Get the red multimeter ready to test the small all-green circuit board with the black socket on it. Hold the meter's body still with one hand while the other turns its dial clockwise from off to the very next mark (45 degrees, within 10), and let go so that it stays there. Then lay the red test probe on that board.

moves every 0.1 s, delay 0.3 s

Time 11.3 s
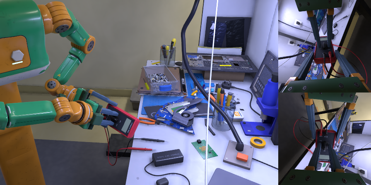C528 R476626429549558565543419540024e408575363 L474626435589532468456580460072e445575484

hold
hold
hold
R500501499504505504500
R500501499507509509500
R500501499510512514500
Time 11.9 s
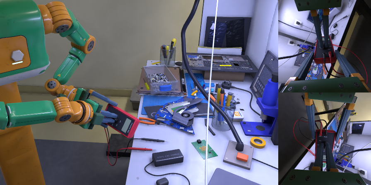C528 R476626429548558566543419540007e408575363 L474626435589532468456580460072e445575484

R500501499513515517500
R500501499514516518500
R500501499513516518500
R499501499512515516500
R499502499511513514500
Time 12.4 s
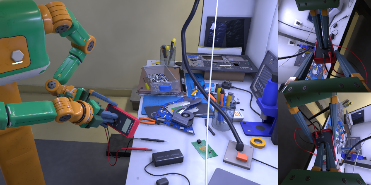C528 R477626429548558566567427515007e408575363 L474626435589532468456581460072e445575484

R500502499508509510500
R500501499505506507517
R500501499503504504500
hold
hold
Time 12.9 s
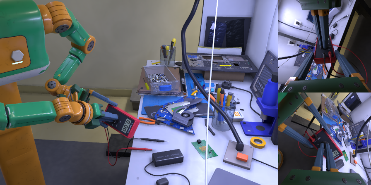C528 R477626429548558566584448485007e407575363 L474626435589533468456581460072e445575484

L499500500500500499500
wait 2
R494495493
R487488485e496488475
R480485477
R474483472 L499501499499499500500
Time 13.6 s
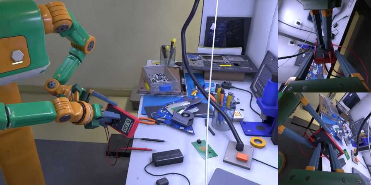C528 R476626429549558566585450482024e407575363 L474626435589532468457581460072e445575484

R471483470 L504501501495497501500
R470485470500499500540 L510501504491495503500
R470487471500499500540 L516503507486492505500
R471487472500499500540 L521503509482490506500
R475489476500499500530 L522503509481490506500
